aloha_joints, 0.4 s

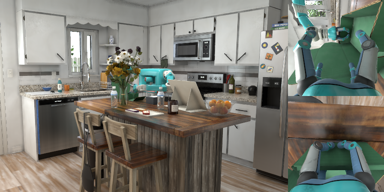R joints 102 40 -107 94 -74 61 111, 469 -134 961, 0 -2 -100, -71 71 -1, 15, tips 0 -14 121, 14 0 121, 0 15 121, -15 0 121. L joints 47 51 -49 96 -33 45 143, 464 79 1061, -1 -99 -11, -70 9 -70, 121, tips 0 67 123, 67 0 123, 0 -67 123, -67 0 123. Torso joints 490. Base. Camera 2311 2411 1340, -65 -75 -12, -75 66 0
[0.814, 0.891, -0.860, 1.669, -0.576, 0.786, 2.491, 0.96, 0.000, 0.067, 0.123, 0.067, 0.000, 0.123, 0.000, -0.067, 0.123, -0.067, 0.000, 0.123, 1.785, 0.706, -1.876, 1.644, -1.286, 1.072, 1.940, 0.12, 0.000, -0.014, 0.121, 0.014, 0.000, 0.121, 0.000, 0.015, 0.121, -0.015, 0.000, 0.121, 0.490, 0.000, 0.000, 0.000]

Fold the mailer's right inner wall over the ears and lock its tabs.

[0.805, 0.881, -0.863, 1.655, -0.577, 0.792, 2.475, 0.75, 0.000, 0.053, 0.123, 0.053, 0.000, 0.123, 0.000, -0.055, 0.123, -0.054, 0.000, 0.123, 1.784, 0.706, -1.876, 1.644, -1.285, 1.072, 1.940, 0.10, 0.000, -0.014, 0.121, 0.012, -0.002, 0.120, 0.000, 0.013, 0.120, -0.014, -0.002, 0.121, 0.490, 0.000, 0.000, 0.000]
